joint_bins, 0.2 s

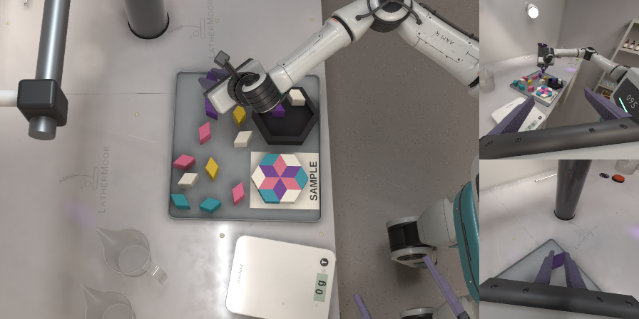R joints 102 43 -108 78 -120 82 94, 644 -423 980, 38 -52 -77, -81 -59 0, 25. L joints 40 42 4 135 -73 83 16, 346 96 1184, 23 -91 -36, -88 -35 33, 128. Torso joints 349. Camera 635 259 2414, -3 -32 -95, -100 8 0

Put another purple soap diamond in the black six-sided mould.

137 133 132 151 131 150 142 39 128 128 128 128 128 128 128 255 128
